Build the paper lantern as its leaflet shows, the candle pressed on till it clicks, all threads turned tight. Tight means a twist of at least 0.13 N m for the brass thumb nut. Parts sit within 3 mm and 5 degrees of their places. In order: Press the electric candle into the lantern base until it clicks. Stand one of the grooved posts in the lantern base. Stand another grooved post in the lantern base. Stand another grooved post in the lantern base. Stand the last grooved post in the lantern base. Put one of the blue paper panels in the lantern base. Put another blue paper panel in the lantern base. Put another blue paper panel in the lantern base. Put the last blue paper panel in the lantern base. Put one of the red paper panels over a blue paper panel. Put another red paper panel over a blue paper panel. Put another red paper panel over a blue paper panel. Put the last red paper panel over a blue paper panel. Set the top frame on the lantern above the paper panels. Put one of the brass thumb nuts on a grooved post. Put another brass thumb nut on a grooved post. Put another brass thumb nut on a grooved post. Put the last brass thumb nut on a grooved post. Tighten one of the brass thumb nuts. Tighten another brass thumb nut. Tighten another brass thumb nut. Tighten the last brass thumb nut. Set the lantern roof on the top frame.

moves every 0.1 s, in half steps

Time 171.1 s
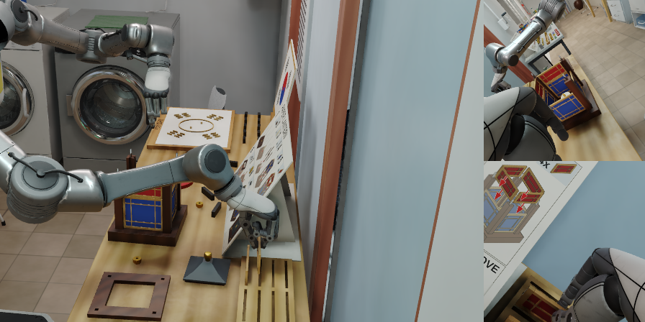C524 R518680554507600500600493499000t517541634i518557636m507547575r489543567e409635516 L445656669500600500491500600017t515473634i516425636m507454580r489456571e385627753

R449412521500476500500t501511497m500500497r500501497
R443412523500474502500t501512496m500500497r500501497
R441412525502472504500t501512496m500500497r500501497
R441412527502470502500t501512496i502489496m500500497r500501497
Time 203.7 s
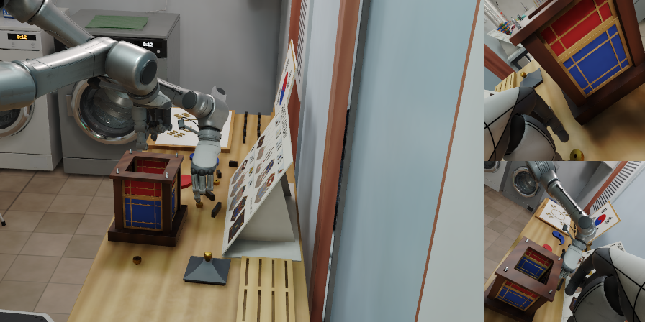C524 R456631568500600500526500597026t515521622i517580623m507547580r489543571e392576479 L480696635500600501508499600014t515471634i517428635m507453580r489456571e412629702

L498512500
L498522500498500500500
L498528500
L500526500
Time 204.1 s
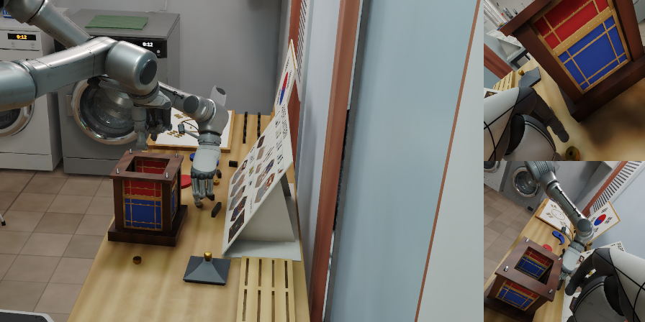C524 R456631567500600500526500597026t515521622i517580623m507547580r489543571e392576479 L480700635500600500508500600014t515471634i517428635m507453580r489456571e412630701

L498516500
hold
hold
hold
Lt500498500
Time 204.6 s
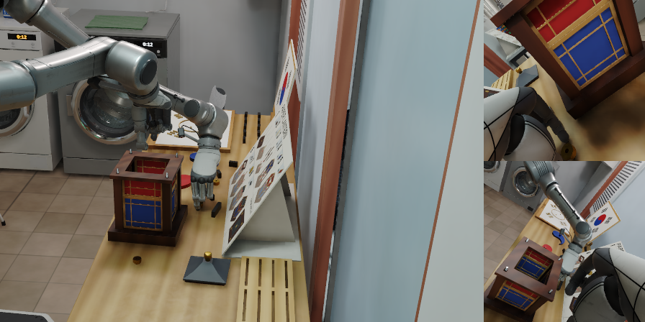C524 R456631567500600500525500597026t515521622i517580623m507547580r489543571e392576479 L480702635500600500508500600014t515471634i517428635m507453580r489456571e412630700

Lt501495500i500503500
hold
Lt501496500i500504500
Lt501496500i500504500
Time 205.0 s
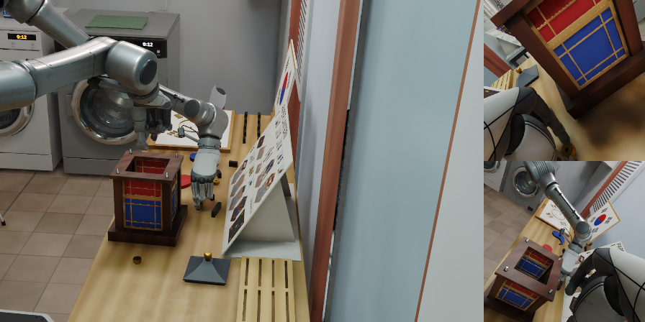C524 R456631567500600500526500597026t515521622i517580623m507547580r489543571e392576479 L480702635500600500508500600008t516466634i517431635m507453580r489456571e411630700

Lt501496500i500504500
Lt500501500i499500500
L500498500t501486495i502514495m500500499r500500499
L500482500t503471488i505528488m500500496r500500497
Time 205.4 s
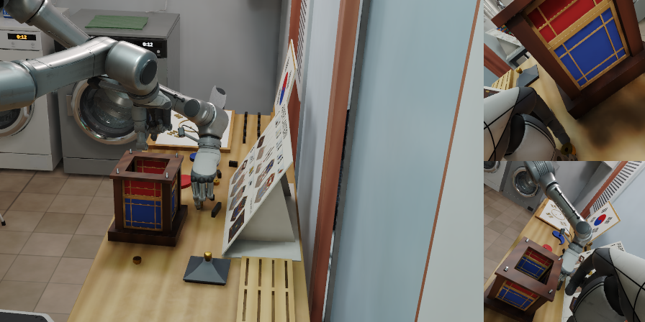C524 R456631567500600500526500597026t515521622i517580623m507547580r489543571e392576479 L480702635500600500508500600005t516464634i517433635m507453580r489456571e412630700

L498460500500496500500t505461480i508537480
L494430498500486500500t504462481m500500497r500500497
L492406494500476500500t504465483i506533483m500500497r500500497
L490396492500470500500t504465483i507534483m500500497r500500497
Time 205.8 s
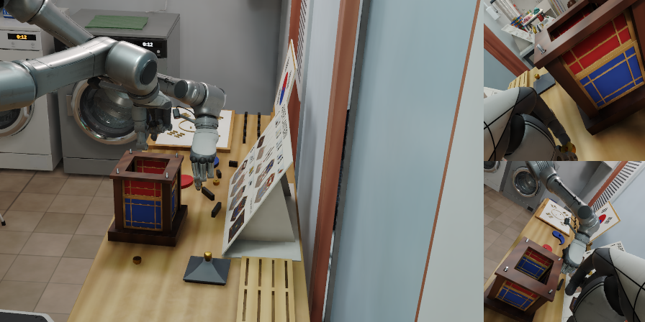C524 R456631568500600500525500597026t515521622i517580623m507547580r489543571e392576479 L479684634500600500495500600002t517462633i517435635m507452575r489456566e410628707

L490394492500466500500t504463481i507536481m500500497r500500497
L492394490500466502500t504463481m500500497r500499497
L490398490498464502500t504463481m500500497r500499497
L485400485498458500500t504463481m500500497r500499497
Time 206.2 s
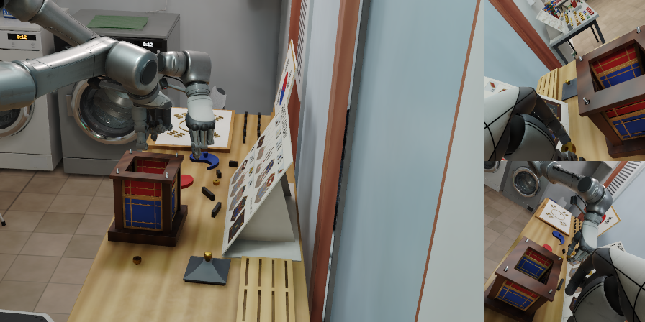C524 R456631567500600500526500597026t515521622i517580623m507547580r489543571e392576479 L478664632500600500472500596002t517462633i518435635m507452572r489455563e408626714

L479410481500450500500t504463481m500500497r500499498e496510492
L475436475500446500500t504463481m500499497e489526477
L468468467500444500500t504463481r500498499
L462488460500444500500t504463481
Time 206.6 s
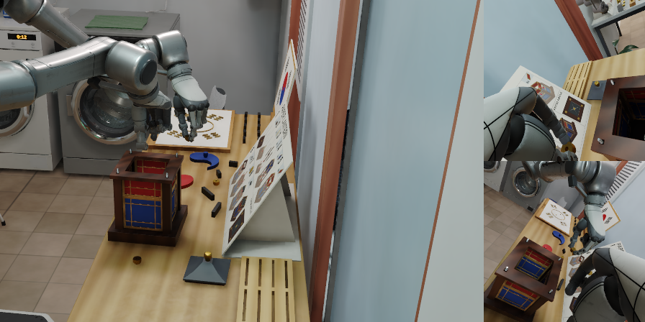C524 R456631567500600500525500597026t515521622i517580623m507547580r489543571e392576479 L472649626500600500432501574003t517462633i518435635m507451568r489454560e406631710

L458502456500448500500t504463481
L466516466502464500500t504463481
L479528479502484500500t504463481
L490522492t504463481
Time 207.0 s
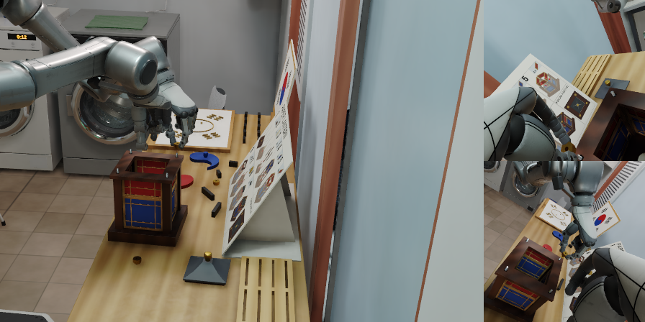C524 R456631567500600500525500597026t515521622i517580623m507547580r489543571e392576479 L466652619500600500418500557003t517462633i518435635m507451568r489453560e402639701

L496510498t504466484i506533483
L498502500500500500500t502473489i504526488m500500499r500500499
Lt501481493i503519493m500499498
L498502500t501484494i502516494m500500499
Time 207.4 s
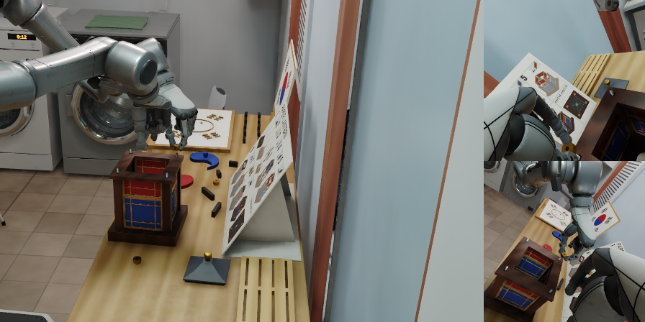C524 R456631567500600500525500597026t515521622i517580623m507547580r489543571e392576479 L466652619500600500418500557004t516462634i519435635m507451566r489453559e401639701

L496510502t501484494
L496518502t501483494
L496518502t501483494m500500501r500500501
L498516500t501483494
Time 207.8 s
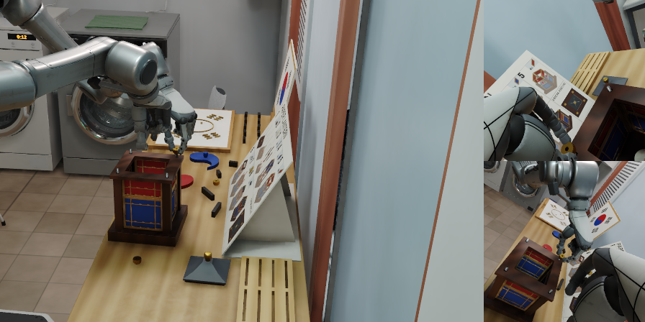C524 R456631567500600500526500597026t515521622i517580623m507547580r489543571e392576479 L466656620500600500418500557004t516463633i518435635m507451567r489453560e400640701

L498514502t502483494
L498512502t502483494
Lt502483494
Lt502481493i502518493
Lt503477491i503522491
Lt503473489i504526489
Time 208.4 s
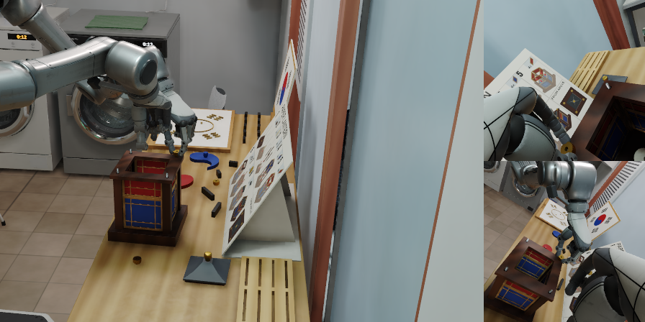C524 R456631567500600500526500597026t515521622i517580623m507547580r489543571e392576479 L466657620500600500418500557004t516463633i518435635m507451567r489453560e399641701

Lt502478492i503521492
Lt501492498i501507498
L498502500t500501500i501500500
Li500499500
Lt500501500i500499500
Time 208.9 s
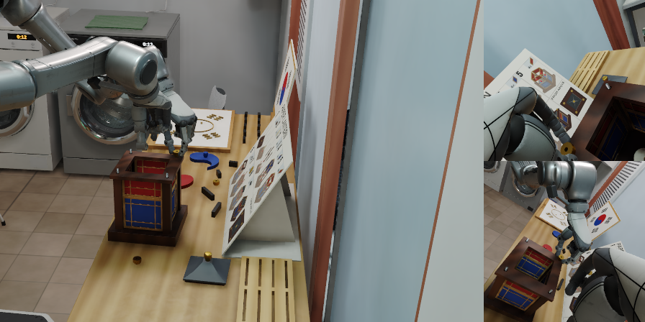C524 R456631567500600500526500597026t515521622i517580623m507547580r489543571e392577479 L466657619500600500418500557007t516465634i518433635m507451567r489453560e399641701

Li500499500
Lt500502500i500497500
Lt500503500
L498498502
L498482502t500503500m500501505r500502504
L502466506t499503500i499499500m500502508r500503507
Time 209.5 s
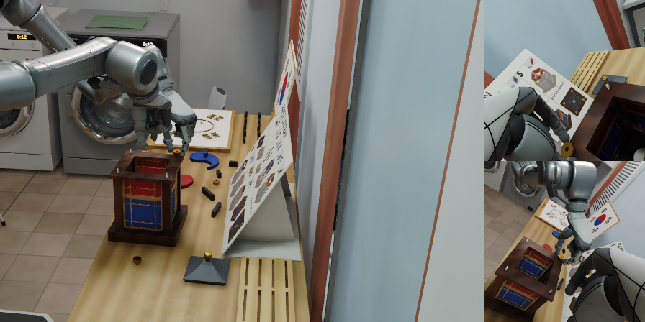C524 R456631567500600500525500597026t515521622i517580623m507547580r489543571e392576479 L466656620500600500418500557011t516468634i517430635m507451568r489454561e399640701

L517466529m500502508r500503507
L535474556i499499500m500501507r500501506
L548488578m499500505r500500504
L554496589m500500502r500500503
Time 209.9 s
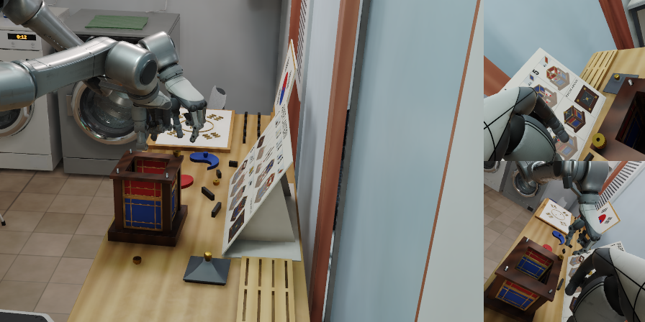C524 R456631567500600500526500597026t515521622i517580623m507547580r489543571e392576479 L473650630500600500418500557013t515470634i517428635m507454578r489456570e402635708

L557500591m500499502
L557502591
L557502591
L557500591
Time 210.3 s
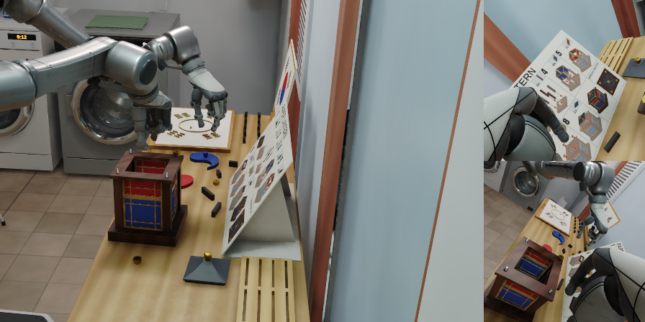C524 R456631567500600500526500597026t515521622i517580623m507547580r489543571e392576479 L486650651500600500418500557014t515470634i516428635m507453580r489456571e402629719

L557500591
L556500589
L556502589
L556508589
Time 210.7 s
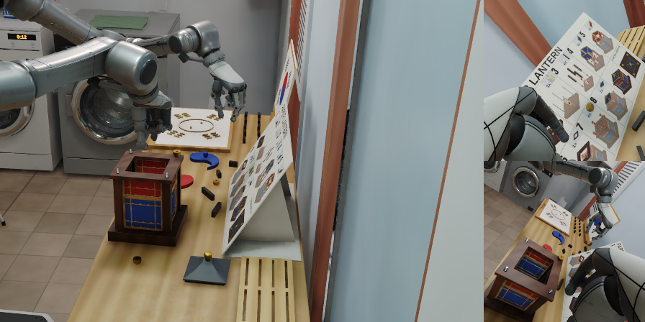C524 R456631568500600500526500597026t515521622i517580623m507547580r489543571e392576479 L497650669500600500418500557014t515470634i516428635m507453580r489456571e404622726

L552528584
L546550574
L531576553
L518596531
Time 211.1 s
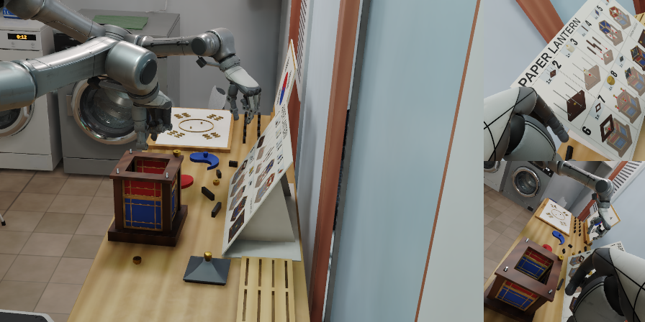C524 R456631568500600500526500597026t515521622i517580623m507547580r489543571e392576479 L508661687499600499418500557014t515470634i516428635m507453580r489456571e405619727

L507606514
L502608506
L500610502
L498604500
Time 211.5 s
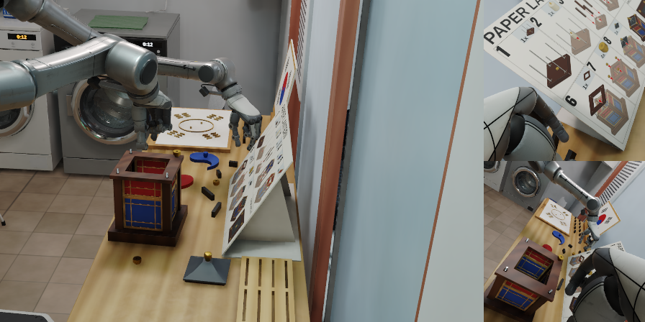C524 R456631568500600500526500597026t515521622i517580623m507547580r489543571e392576479 L510684690500600499418500557014t515470634i516428635m507453580r489456571e405625720

L496582500
L496556498
L498528496
hold
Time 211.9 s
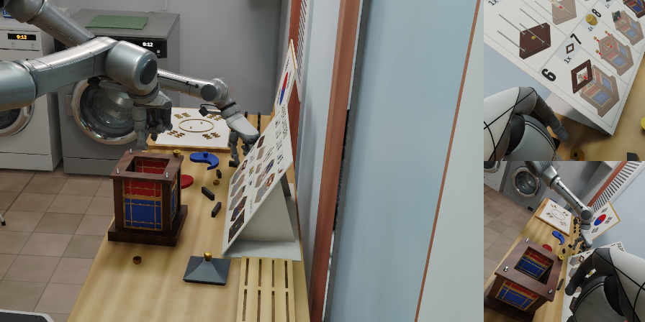C524 R456631568500600500526500597026t515521622i517580623m507547580r489543571e392576479 L510697690500600500418500557014t515470634i516428635m507453580r489456571e406628715

L498502498
hold
hold
hold
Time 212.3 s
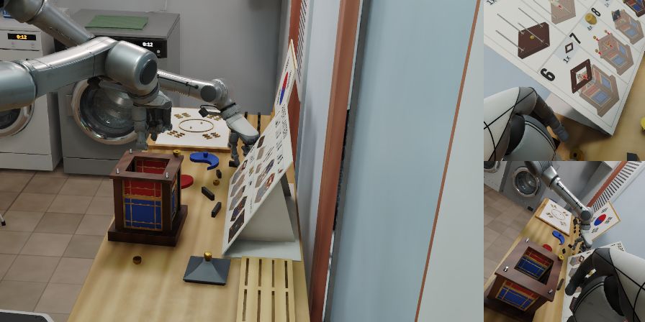C524 R456631568500600500526500597026t515521622i517580623m507547580r489543571e392576479 L510697690500600500418500557014t515470634i516428635m507453580r489456571e406628715

L496510500
L496522500
L498526500500498500500
L498524500
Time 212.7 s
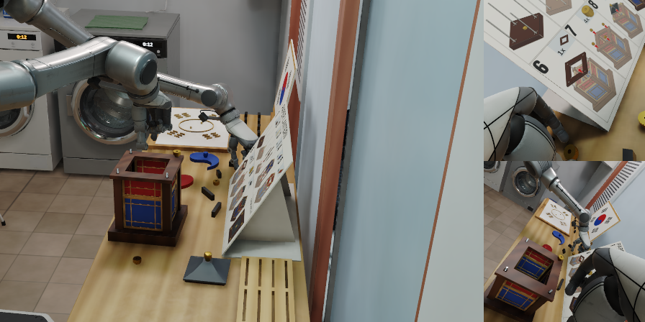C524 R456631568500600500526500597026t515521622i517580623m507547580r489543571e392576479 L510701690500600500418500557014t515470634i516428635m507453580r489456571e406629713

L498516500
hold
Li500499500
hold
Lt500499500i500500501
Lt501496500i500503500
Li500504500
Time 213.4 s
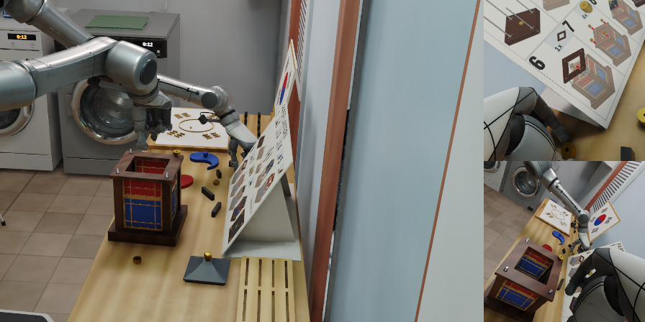C524 R456631567500600500526500597026t515521622i517580623m507547580r489543571e392576479 L510702690500600500417500556011t516468634i517429635m507453580r489456571e406629712

Li500505500
Lt500497500i500504500
Li500505500
Lt500497501i500506500
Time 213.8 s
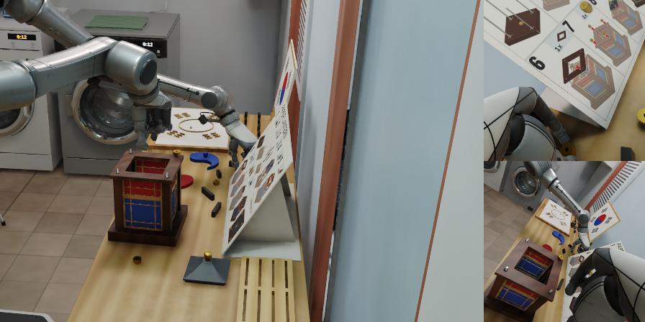C524 R456631567500600500526500597026t515521622i517580623m507547580r489543571e392576479 L510702690500600500417500556007t516466634i517432636m507453580r489456571e406629712

Lt500495499i501508498
L498498502t502479492i504522491m500500497r500500498
L498484502t504465483i507534482r500500497
L498460500t505461480i508535480m500500496r500500497
